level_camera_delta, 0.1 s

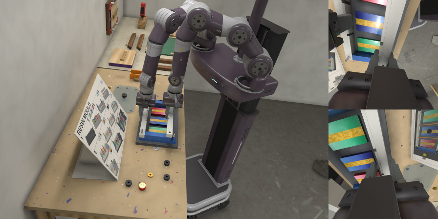R -9 851 1022, 1 100 7, -100 1 7, 38. L 117 794 954, 0 100 -1, 100 0 -6, 25. Base. Camera 922, 7 62 78, 99 -11 0

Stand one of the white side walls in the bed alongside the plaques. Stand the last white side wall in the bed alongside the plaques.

R498479521500514501500 L513499523500500500490 B500500500
